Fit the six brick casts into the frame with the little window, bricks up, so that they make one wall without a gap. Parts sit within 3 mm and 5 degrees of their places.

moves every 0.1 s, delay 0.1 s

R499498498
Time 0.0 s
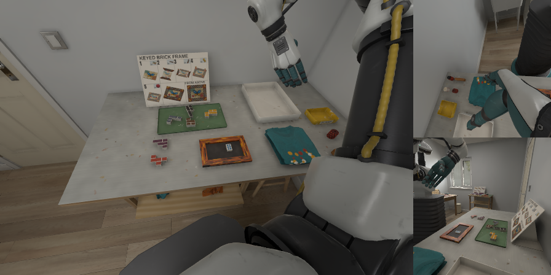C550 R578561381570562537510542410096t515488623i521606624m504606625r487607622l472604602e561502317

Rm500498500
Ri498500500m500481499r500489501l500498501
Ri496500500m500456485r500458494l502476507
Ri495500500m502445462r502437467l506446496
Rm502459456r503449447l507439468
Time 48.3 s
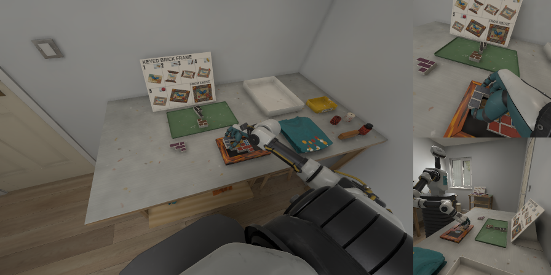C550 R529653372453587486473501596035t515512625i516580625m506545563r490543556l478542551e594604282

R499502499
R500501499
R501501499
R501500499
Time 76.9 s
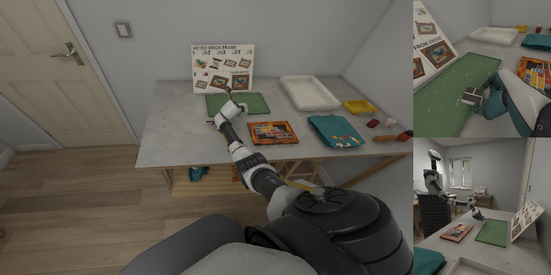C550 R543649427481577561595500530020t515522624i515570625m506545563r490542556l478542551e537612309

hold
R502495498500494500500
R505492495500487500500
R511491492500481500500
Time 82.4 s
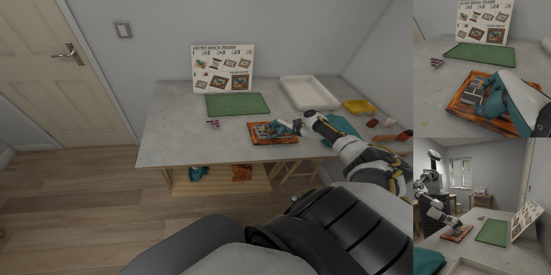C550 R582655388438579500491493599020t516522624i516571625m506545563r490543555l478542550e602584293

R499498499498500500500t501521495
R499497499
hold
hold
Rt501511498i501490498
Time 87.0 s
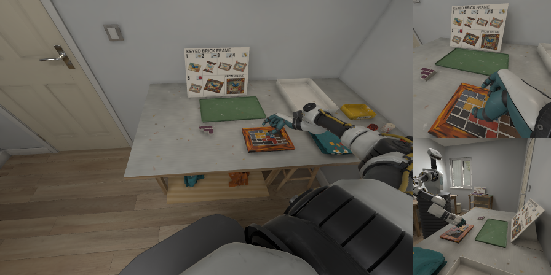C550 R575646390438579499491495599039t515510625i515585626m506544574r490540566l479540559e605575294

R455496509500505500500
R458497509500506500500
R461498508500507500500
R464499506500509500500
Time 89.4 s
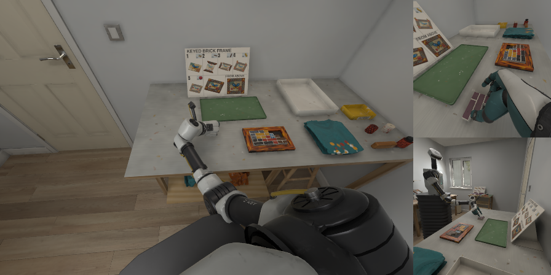C550 R504652396493577564599500511042t515508625i515586625m506544574r490540566l479540559e512621289

R499501498
hold
hold
hold
hold
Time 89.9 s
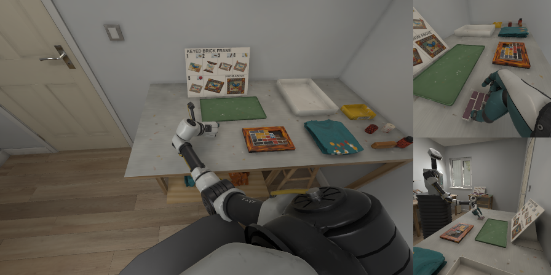C550 R504653396495577564600500508042t515508625i515586625m506544574r490540566l479540559e511621290

hold
R500498499
R501498499
hold
R500498499
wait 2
R499503499
R499509499
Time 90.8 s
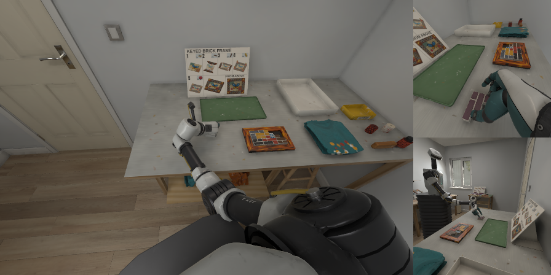C550 R505653396495577564600500508042t515508625i515586625m506544574r490540566l479540559e511621290

R500512499
R500512499
R500511499
R500509499
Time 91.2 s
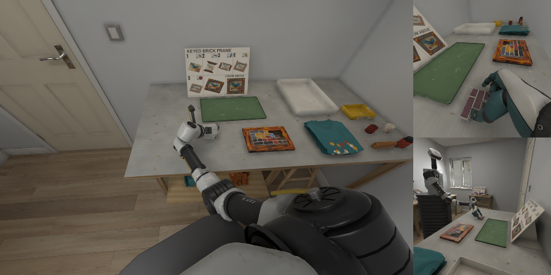C550 R505658396495577564600500508042t515508625i515586625m506544574r490540566l479540559e512621290

R500504499
hold
hold
Rt500505500i500495500
hold
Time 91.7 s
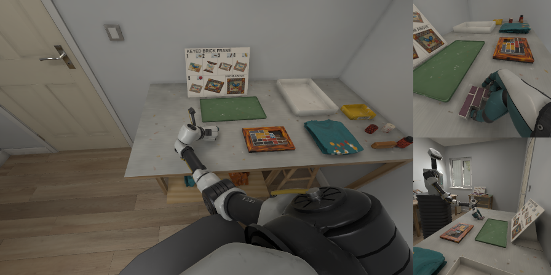C550 R505660397495577564600500508042t515508625i515586625m506544574r490540566l479540559e512621290

Ri500495500
Rt500503500i500495500
Rt500503500i500495500
Ri500495500
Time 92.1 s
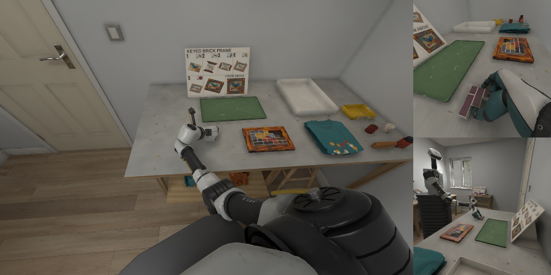C550 R505660397495577564600500508033t515513625i515579625m506544574r490540566l479540559e512621290

Rt500504500i500495500
Rt501505499i501494499
Rt501515498i502485498m500500497r500500497l500500498
Rt502525495i503476494
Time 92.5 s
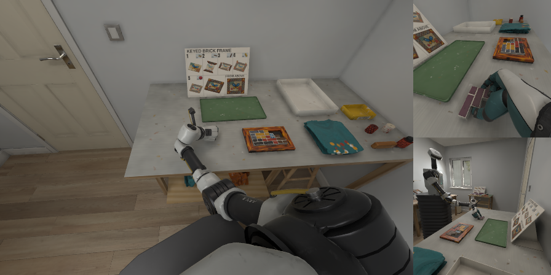C550 R505660397495577564600500508030t515514624i515576625m506544573r490540565l479540559e512621290

Rt502527494i503475493m500500497r500500497l500500497
Rt502529494i503473493m500500497r500500497
Rm500500497r500500497l501501498
Rm500500497r500500497l501501498
Rm500500497r500500497l500501498
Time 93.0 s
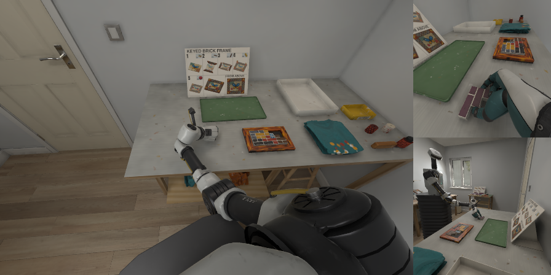C550 R505660397495577564600500508029t515515624i515575625m507544568r490540560l479540555e512621290

hold
R500492499m500500497r500501497l500500498
R501480499
R510470499501501499500m500500497l500501498
R525465499501503497500
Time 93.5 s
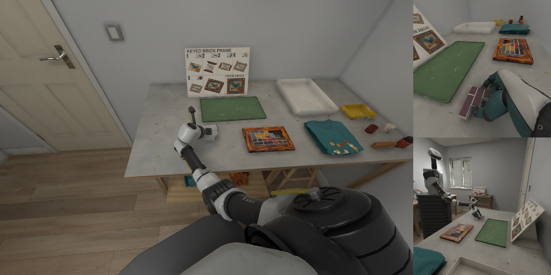C550 R505656397495577564600500508029t514515624i515575625m507544565r491541557l479541552e512621290

R539467501501506494500m500501499r499501499l500501499
R548470503501509490500
R550475504501511487500
R551478505501512486500
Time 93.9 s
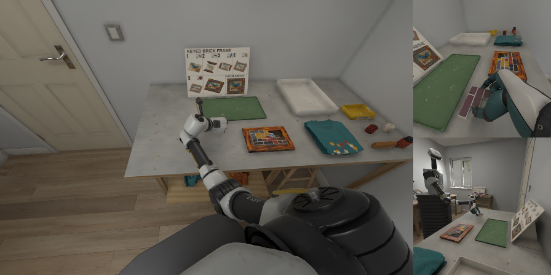C550 R522644398509576565599490499029t514515624i515575625m507545563r490542556l478542551e520622293

R552481504502511487500
R554485502502509489500
R555492498501505494500
R558497495500501499500
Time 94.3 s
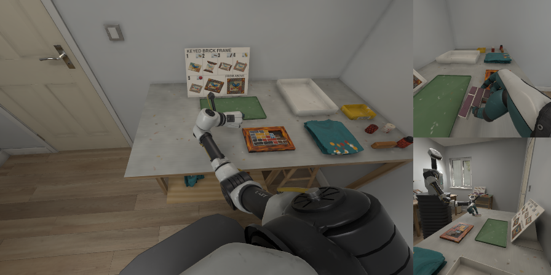C550 R544637399530571564595474485029t514515624i515575625m507545563r490542556l478542551e532621297

R558503491500497504500
R558508489500494508500
R558512487500491511500
R557513487500489512500
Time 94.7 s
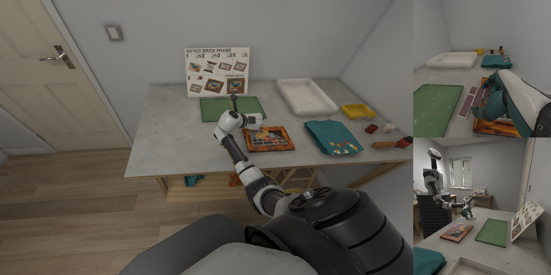C550 R567640396521573565598481490029t514515624i515575625m507545563r490542556l478542551e557623290

R555514487500489511500
R550513488499491510500
R544512489499494508500
R537510492499496506500
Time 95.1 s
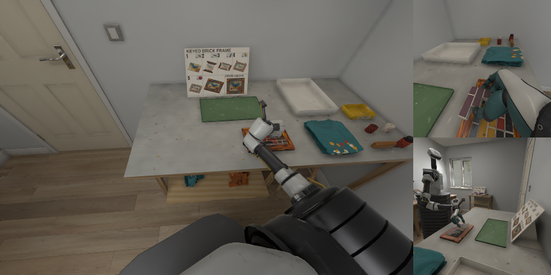C550 R588647392501575566600496504029t514515624i515575625m507545563r490542556l478542551e587610281

R528509494500497503500
R520508496
R512506498500500501500
R505503499t503528494r500501499
